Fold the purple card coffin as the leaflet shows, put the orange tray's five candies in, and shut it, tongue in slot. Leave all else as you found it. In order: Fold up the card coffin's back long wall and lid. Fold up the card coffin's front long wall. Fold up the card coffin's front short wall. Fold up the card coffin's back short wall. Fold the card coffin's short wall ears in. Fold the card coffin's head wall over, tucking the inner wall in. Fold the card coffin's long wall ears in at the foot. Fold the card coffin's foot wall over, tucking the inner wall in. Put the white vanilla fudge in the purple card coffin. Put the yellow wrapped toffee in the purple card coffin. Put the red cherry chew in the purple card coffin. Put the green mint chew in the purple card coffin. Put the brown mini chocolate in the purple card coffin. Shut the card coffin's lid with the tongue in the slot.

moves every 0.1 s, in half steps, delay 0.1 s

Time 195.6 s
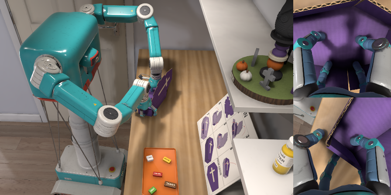C541 R500741499508597523595500468092t500449623i530500623m500555623r487500623e464679422 L514744537499600500454500589069t500542623i551500624m500459623r456500623e501648595

R490434458492480499500 L486418542500506500500i490500499e491436550
R490442434479468503500 L484422561500512500500m500499500
R492456414467454505500 L487436580500520500500i494500500
R498472403467448505500 L493454596501530502500
R507480398476448503500 L503466604503540500500
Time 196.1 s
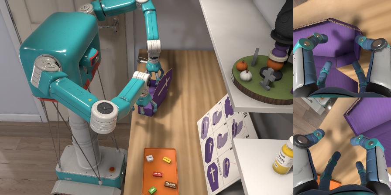C541 R498726484502599512600498492092t500449623i530500623m500555623r487500623e463664414 L512725551500600500463500593070t500542623i543500623m500458623r458500623e498633611

R516490396487450501500 L508478604503546500500e465484591
R521496397494450500500 L512486606501550502500e461490587
R519498412497458500500 L512492593500546500500
R515498434500468500500 L509494572502536499500
R510498462500480500500 L506494540502522499500
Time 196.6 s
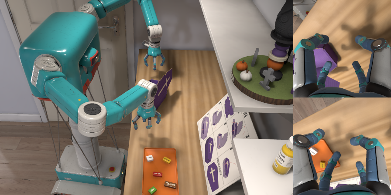C541 R502723457500600500593500537092t500449623i530500623m500555623r487500623e454658404 L514720578500600499504501600070t500542623i542500624m500458623r458500623e488629636

L502496514
L498498501
R498496501
L497498500
hold
